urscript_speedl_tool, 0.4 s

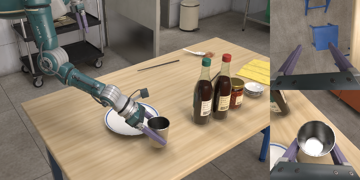R 76 672 789, 75 66 -9, -11 -1 -99, 66. L -293 567 1551, 14 99 -3, 51 -10 -85, 80. Camera 729, -2 53 85, 100 3 0

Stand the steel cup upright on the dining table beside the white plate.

speedl(in_tool([-0.028, -0.004, 0.030, 0.03, 0.01, 0.01]), a=5) # right
rq_move(78) # right
speedl(in_tool([0.000, 0.000, 0.000, 0.00, 0.00, 0.00]), a=5) # left
rq_move(0) # left
